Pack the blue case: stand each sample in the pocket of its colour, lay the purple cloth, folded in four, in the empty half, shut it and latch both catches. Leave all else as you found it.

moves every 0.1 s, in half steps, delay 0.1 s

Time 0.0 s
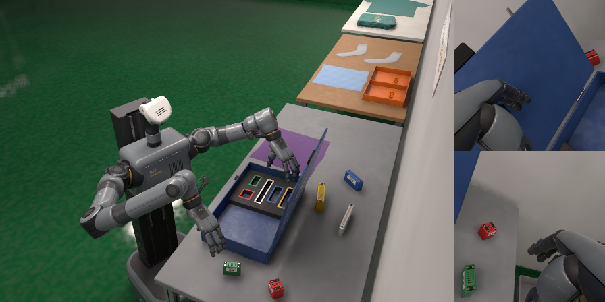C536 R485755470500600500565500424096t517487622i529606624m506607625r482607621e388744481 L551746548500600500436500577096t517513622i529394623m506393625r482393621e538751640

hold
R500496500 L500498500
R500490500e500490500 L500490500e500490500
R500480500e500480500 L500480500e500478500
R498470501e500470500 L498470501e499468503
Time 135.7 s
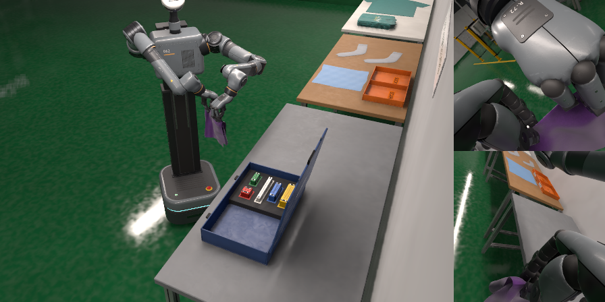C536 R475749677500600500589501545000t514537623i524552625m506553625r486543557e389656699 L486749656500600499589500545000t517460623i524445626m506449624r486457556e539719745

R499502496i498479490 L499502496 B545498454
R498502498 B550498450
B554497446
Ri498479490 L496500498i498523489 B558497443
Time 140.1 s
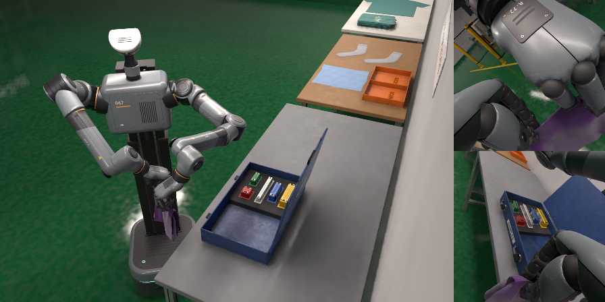C536 R440749527500600500592500539000t514537623i524551625m506553625r486543557e356656556 L449749506500600500592500539000t517459623i524446625m506450624r486457556e508719592

B519502589
B519502587
B518502584
B517502580
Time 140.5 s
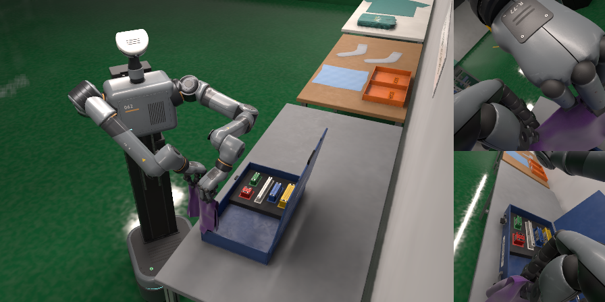C536 R468749534500600500581500559000t514537623i524551625m506553625r486543557e383656542 L482749515500600500581500559000t517459623i524446625m506450624r486457556e521719615

B517502577
B516501572
L498498499 B515501567
B513501561
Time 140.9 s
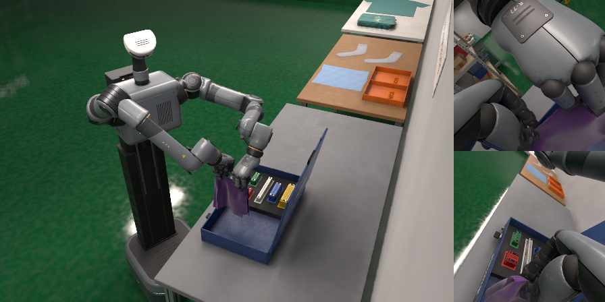C536 R497749548500600500564500577000t514537623i524551625m506553625r486543557e409656535 L515749533500600500563500577000t517458623i524446626m506450624r486457556e528719637

Ri498479490 B512501556
R497498500 B511501550
B510501543
L497500500 B508501536
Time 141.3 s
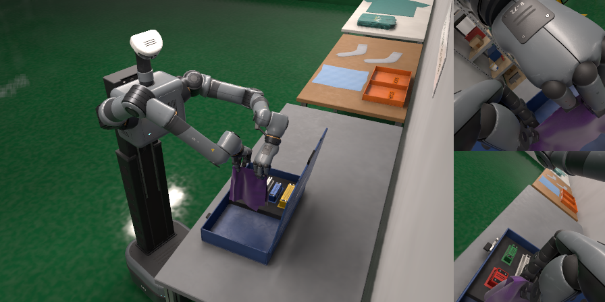C536 R514749561500600500550500587000t514537623i524551625m506553625r486543557e429656533 L534749549500600500550500587000t517458623i524446626m506450624r486457556e529719654

B506501529
R496500498 B505501522
L496498498500502500500 B504501515
R498500497500502500500 L498498497 B502501507
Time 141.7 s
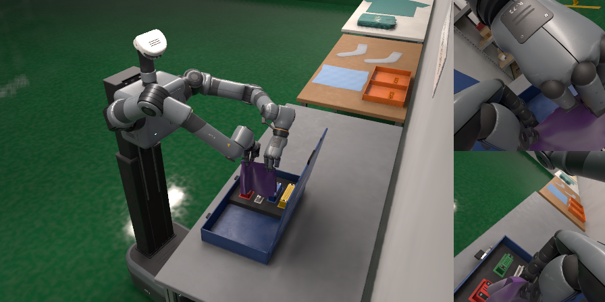C536 R522749570500600500541500591000t514537623i524551625m506553625r486543557e441656534 L543749560500600500541500591000t517458623i524446626m506450624r486457556e528719663

hold
R497498500
hold
hold
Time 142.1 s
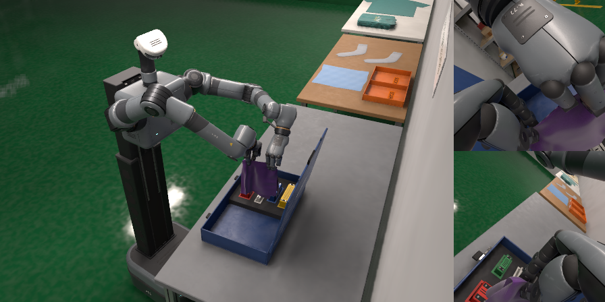C536 R523750571500600500541500591000t514537623i524551625m506553625r486543557e442656534 L545749561500600500541500591000t517458623i524446626m506450624r486457556e528719664

hold
hold
B500500500
hold
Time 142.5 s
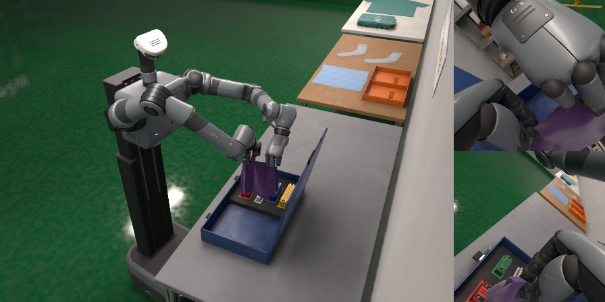C536 R523749571500600500541500591000t514537623i524551625m506553625r486543557e442656534 L544749561500600500541500591000t517458623i524446626m506450624r486457556e529719664

hold
hold
hold
hold
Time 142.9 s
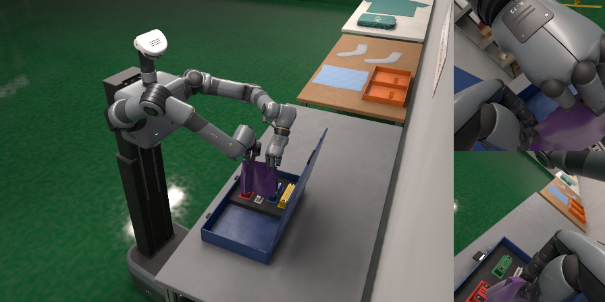C536 R523749571500600500541500591000t514537623i524551625m506553625r486543557e442656534 L544749561500600500541500591000t517458623i524446626m506450624r486457556e528719664

hold
hold
hold
hold
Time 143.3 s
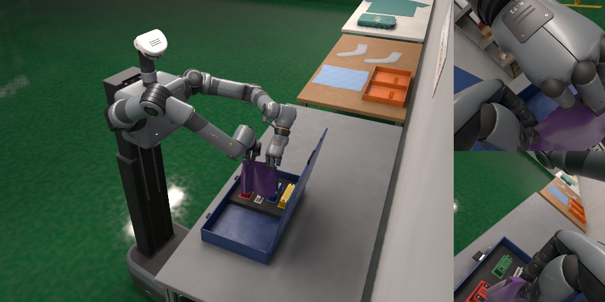C536 R523749571500600500541500591000t514537623i524551625m506553625r486543557e442656534 L544749561500600500541500591000t517458623i524446626m506450624r486457556e529719664

hold
hold
hold
hold
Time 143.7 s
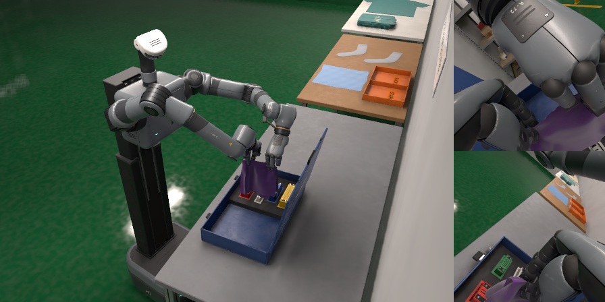C536 R523749571500600500541500591000t514537623i524551625m506553625r486543557e442656534 L544749561500600500541500591000t517458623i524446626m506450624r486457556e528719664

hold
hold
hold
hold
R493520490e496518478 L492522489500502500500
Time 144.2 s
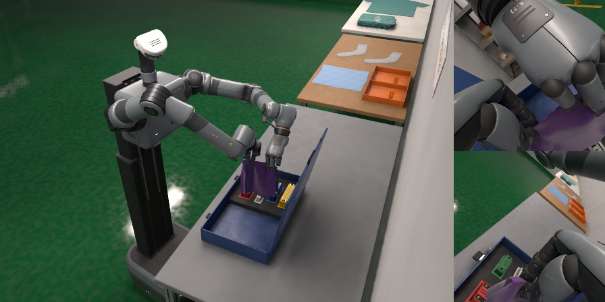C536 R523749571500600500541500591000t514537623i524551625m506553625r486543557e442656534 L544749561500600500541500591000t517458623i524446626m506450624r486457556e528719664

R486544478500502500500e492540456 L485546476
R479564465502504499500e490550450 L480566463500504500500
R476572458502504499500e489548456 L475574453500504500500
R470568450e487544460 L468568444
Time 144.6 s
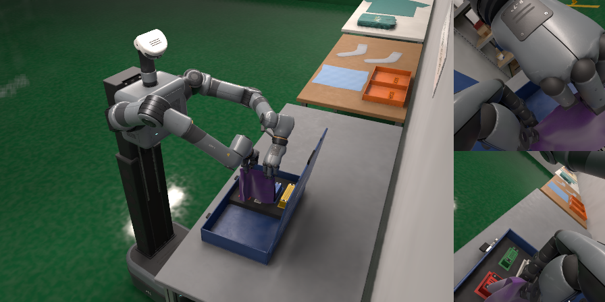C536 R520760565500600500543500590000t514537623i524551625m506553625r486543557e441663527 L541760555500600500543500590000t517458623i524446626m506450624r486457556e528723661

R469554441500502500500e474542455 L468554439499502498500
R465544436e466544451 L466544433
R466538433498500501500e465542456 L464540432497500500500
R468536437e468538464 L468536437
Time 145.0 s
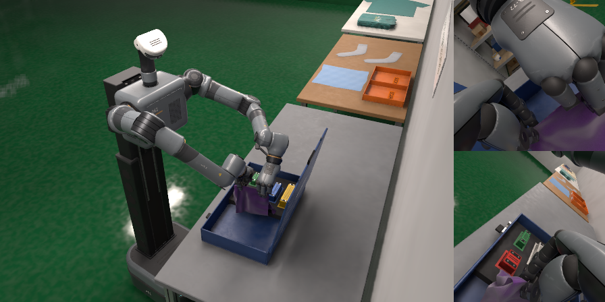C536 R513772552500600500544500590000t514537623i524551625m506553625r486543557e436673517 L534772542500600500544500590000t517458623i524446626m506450624r486457556e525728649

R473536443497500502500e473532473 L471534444496500501500
R473538447497500502500e476528478 L472536446494500502500
R472542446495500504500e476534478 L472544446
R472546446494500502500 L472548446496500501500
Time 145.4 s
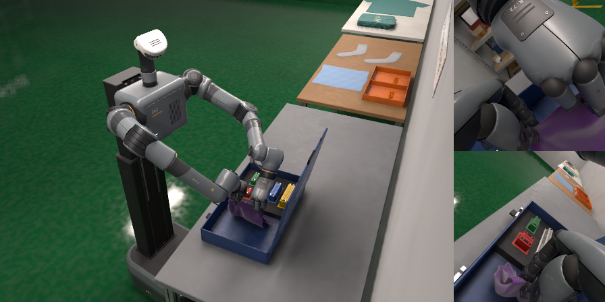C536 R507780539499600498544503590000t514537623i524551625m506553625r486543557e429680510 L528780529498600498544503590000t517458623i524446626m506450624r486457556e521731638

R474552445494500502500 L473550447494500502500
R477552452 L477552452494500502500
R481552462497500502500 L480552460496500501500
R483550468494500502500e491538492 L483550468496500501500
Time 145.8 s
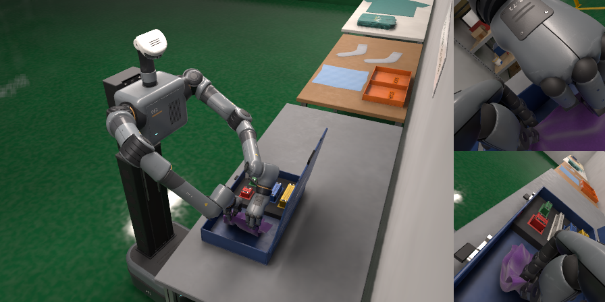C536 R501791528497600495544506590000t514537623i524551625m506553625r486543557e426688507 L522791518497600495544506590000t517458623i524446626m506450624r486457556e514733627

R485548474494500502500 L485548474494500502500
R489544478 L489546478
R492538483498500501500 L491538482496498501500
R496524491 L494522489
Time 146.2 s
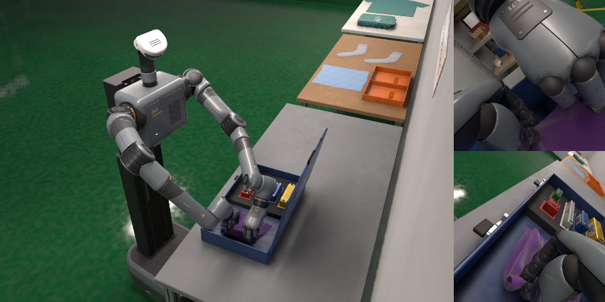C536 R498801522496600492544509590000t514537623i524551625m506553625r486543557e426696506 L519802512495600492544509589000t517458623i524446626m506450624r486457556e506735618

R498508497497500500500
L501500502
hold
hold
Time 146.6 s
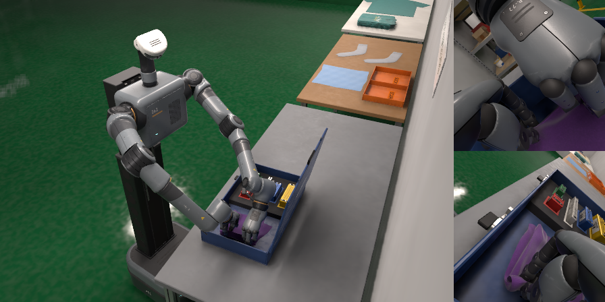C536 R498804521496599490544511589000t514537623i524551625m506553625r486543557e426697506 L519803511495599490543511589000t517458623i524446626m506450624r486457556e504736616

hold
Rt507534484i499482492m500482490r500500501 Lt504469484i498520491m500514492r500500501
Rt505518493i500498498m500494495r500499504 Lt502486493i499508496m500502496r500502504
Rt503498500i501509500m500508499r500497507 Lt500506500i501491500m500489500r500500507
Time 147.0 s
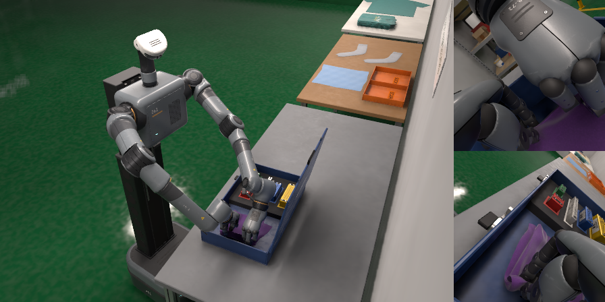C536 R498804521496599490544511589000t514537623i524551625m506553625r486543557e426697506 L519804511495599490543511590000t517459623i524446626m506450624r486457557e504736616

Rt503491500i501514499m500512499r500499506 Lt500514501i501488499m500484501r500502508
Rt502488501i501514499m500512500r500500506 Lt499517502i501489499m500484502r500501507
Ri501509499r500500504 Lt499512501m500491501
Rt500496500i500503500m500502500 Lt500504500i500498500m500498500
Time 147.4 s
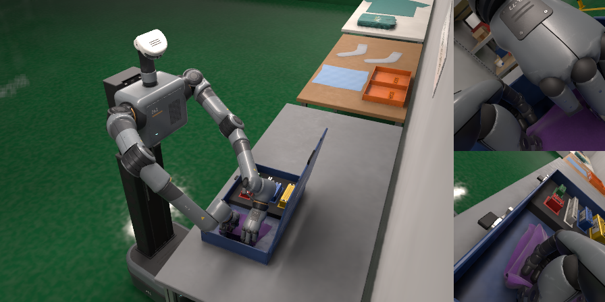C536 R498804521496599490544511589020t517529623i525566624m506566624r487541565e426697506 L519804511495599490543511590021t517471624i525434624m506434625r487459566e504736616

Rt499500500i500499500 Li500501500
R500488500t500498500i500501500m500502500 L500488500t500502500i500498500m500498500
R501466502i500502500 L500466500m500498500
R500444503t500498500 L500444503
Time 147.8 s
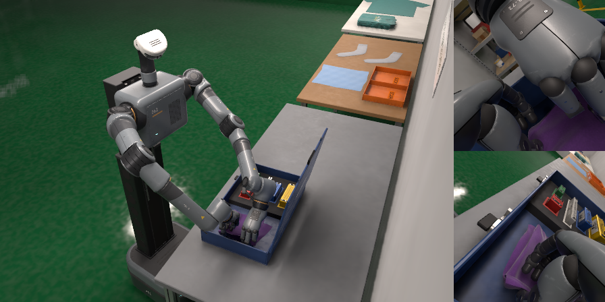C536 R498802521496599490544511589024t517526623i525567624m506568624r487540567e426697506 L519802511495599491543511590025t517474623i525432624m506432625r487459567e505736616

R499430506 L502430506
R495424506502506499500 L504418509500498500500t500506500i500495500m500495500e535480531
R483426508506514495500 L508406514500492500500t500507500i501494500m500494500e541476539
R472440506510522490500 L515402521498482501500
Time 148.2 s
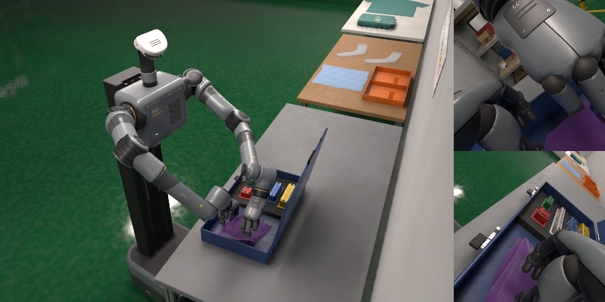C536 R497786522497600491546509588027t517525623i526569624m506569624r487540567e422687505 L520786512496599490542510590032t517477623i526428624m506429625r487459567e511733622

R462462503512528486500 L520406527496472501500
R457480502513530488500 L524414532496468501500t500501500
R455488503513530488500 L527416533494466502500
R458490504514532485500 L527420533494464502500
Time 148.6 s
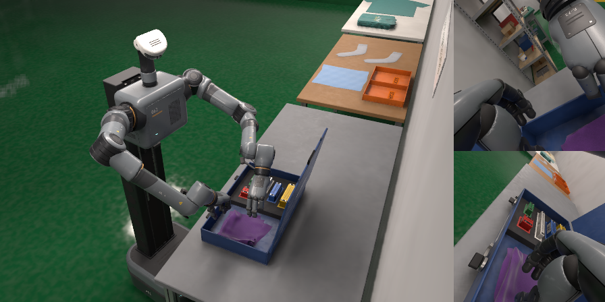C536 R489779523505600500564497577027t517525623i526569624m506569624r487540567e404682501 L525765518498599487522513597040t517482623i526425624m506425625r487459567e519730634

R458492504514532485500 L525420531496464501500
R457492502514530485500 L527420530496464501500
R458494501511530484500 L529424529494464499500
R461496501511530484500 L531430525494464499500
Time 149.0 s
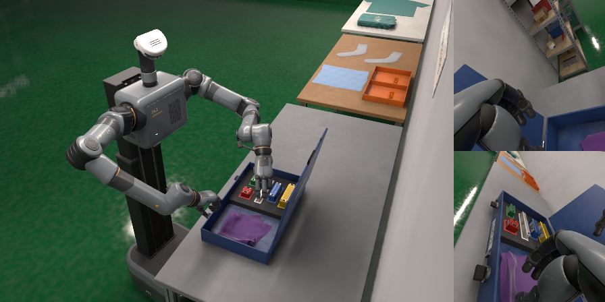C536 R480777524517598507579482559027t517525623i526569624m506569624r487540567e384685501 L531748525502598483495517598040t517482623i526425624m506425625r487459567e524728643

R465498503510530483500 L531434522494466499500
R471500501506526485500 L529444519496472498500
R479500498504518489500 L521462512496480498500
R486500498504512492500 L515476506497486500500
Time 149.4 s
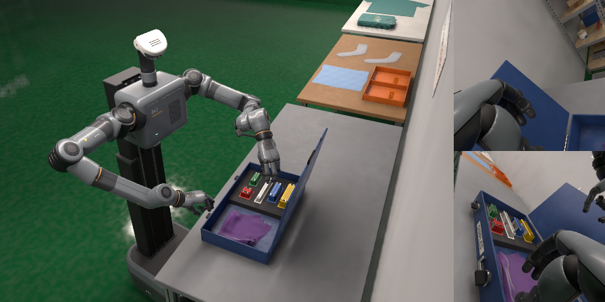C536 R473777524529595508587470540027t517525623i526569624m506569624r487540567e367690505 L537735529508598480473522594040t517482623i526425624m506425625r487459567e525725646

R488504501501510494500 L514482505499490498500
R491504504501508494500 L511482504499490498500
R491504504502508493500 L509482506499490498500e504488502
R488500501501510494500 L509480506497490500500
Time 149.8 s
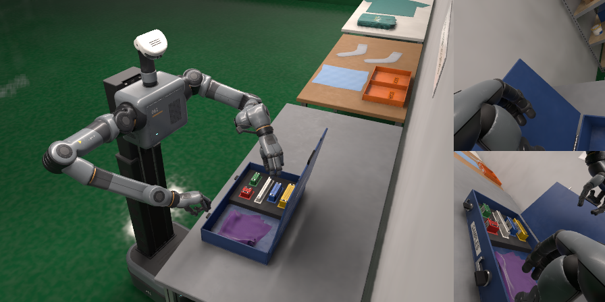C536 R471777524534594508588465534027t517525623i526569624m506569624r487540567e359694507 L540731530510597479465523591040t517482623i526425624m506425625r487459567e526724647

R488502504501510494500 L514478505496488498500
R486502501501512492500 L518476507496484498500
R483502498503516490500 L520474507498484497500
R482504496503516490500 L519474506498484497500
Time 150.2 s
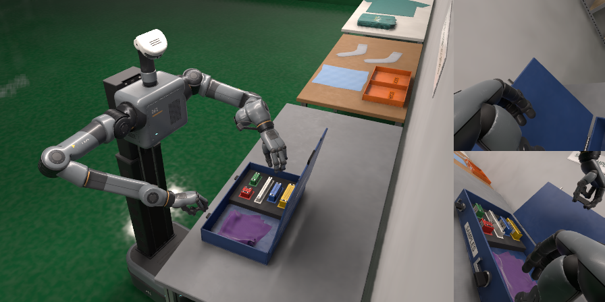C536 R469778525538592507588461527027t517525623i526569624m506569624r487540567e351703512 L543727532513597478458525587040t517482623i526425624m506425625r487459567e526722647

R479506498500518487500 L525468507495478496500
R474510499500526483500 L536462508495472496500
R470512500500530480500 L543456508494468495500
R469516498500532480500 L545454507492466493500
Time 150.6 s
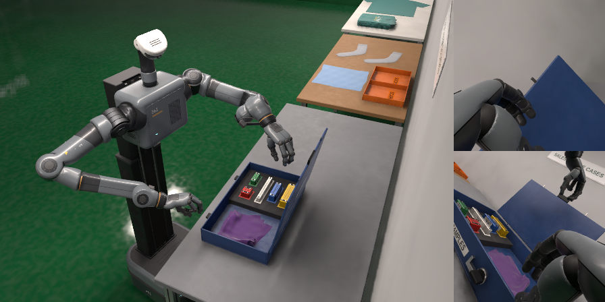C536 R463779524549587500586451510027t517525623i526569624m506569624r487540567e337719526 L551718533520596478442529576040t517482623i526425624m506425625r487459567e527720645

R470518500500532480500 L545456507491464492500
R473520500499530478500 L548458504491464492500
R476520501499530478500 L551460505492464493500
R474520502497530480500 L551462505492466493500
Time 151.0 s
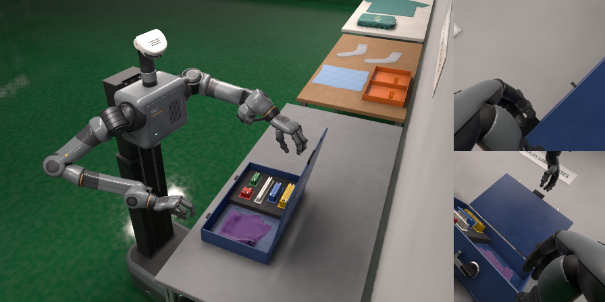C536 R457783524561578487578438492027t517525623i526569624m506569624r487540567e328739555 L561709535530593479426537556040t517482623i526425624m506425625r487459567e527715641

R474520502497530480500 L547474500492472493500
R474520502497530480500 L541496495495482494500
R478518501498528481500 L528510494498490497500
R483516500499522486500 L513506498
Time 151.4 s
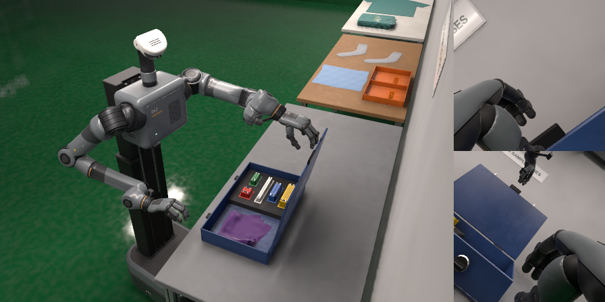C536 R452787524568568472564427477027t517525623i526569624m506569624r487540567e331747583 L571705534538591481419542541040t517482623i526425624m506425625r487459567e526712636

R490510500501512492500
hold
hold
hold
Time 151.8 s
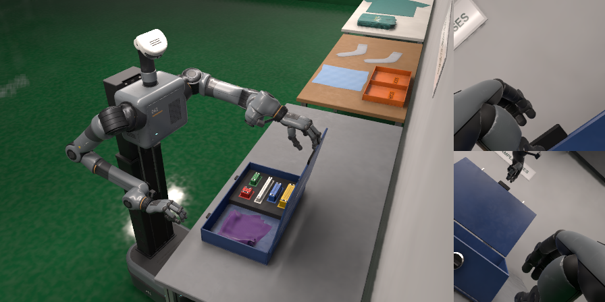C536 R450789524569565467558424472027t517525623i526569624m506569624r487540567e335749594 L572706534538591481419542540040t517482623i526425624m506425625r487459567e526712635

R500500500
R500500500499502498500 L488500507e504496509
L465498516501500502500
R498498501500500500500 L440506520502502503500t500506500i501495500m500494500
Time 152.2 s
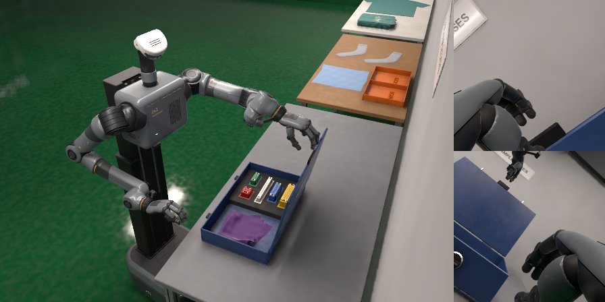C536 R450789524569564466557423472027t517525623i526569624m506569624r487540567e335749594 L570706535538591481419542540040t517482623i526425624m506425625r487459567e526712636

R498498501 L419526518506504508500t500511500i501489500m500488500
L413548510508508514500t500516500i501484500m500484500
L417564502509510516500t500518500i502483500m500483500
L422574498510510517500t500517500i502483500m500483500
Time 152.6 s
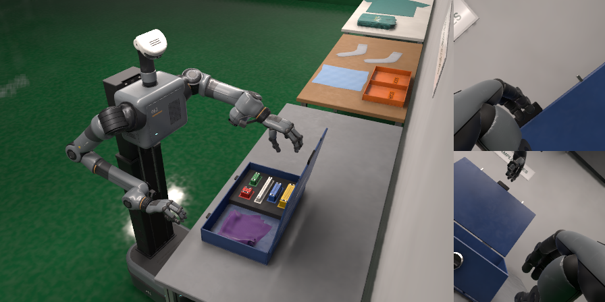C536 R450788524569564466558423472027t517525623i526569624m506569624r487540567e335749594 L553712538531594483418535545066t517494624i527412625m506412625r487459567e526717638

L428580496512508519500t500514499i501487500m500486500e489530496
L435586496512506519500
L442590496510504517500
L452596496509502516500
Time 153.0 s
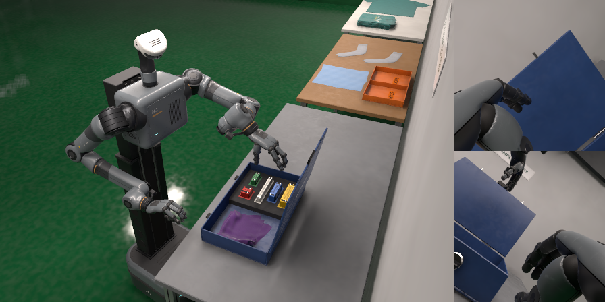C536 R450788524569564466558423472027t517525623i526569624m506569624r487540567e335749594 L537731538518598489417521552096t516510623i529397624m506396625r487459567e523724638

L465600496509498516500
L475606496509494516500
L482608496509492516500e480534500
L488606497508492514500e483530500
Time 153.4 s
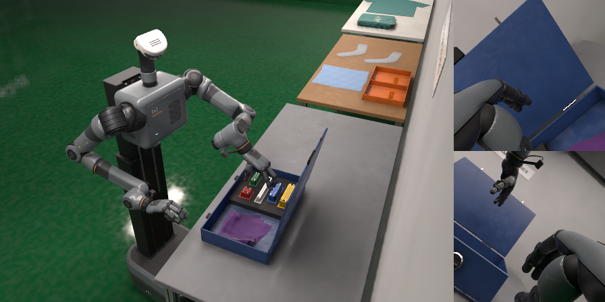C536 R450788524569564466558423472027t517525623i526569624m506569624r487540567e335749594 L529753537506600496414507550096t516511622i529397625m506395625r487459567e519734637

L490608497508492514500e480532500
L493610498507492512500e477532499
L494606499506494511500e477530499
L494594499503496508500e480526500
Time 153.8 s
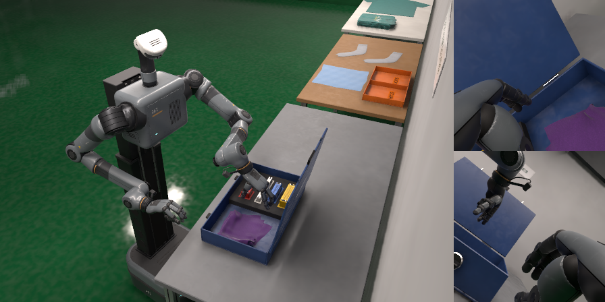C536 R450788524569564466558423472027t517525623i526569624m506569624r487540567e335749594 L527777536496600502411496545096t516511622i529398625m506395625r487459567e514741637

L497576500
L500546500
L500520503500500500500
L500502500
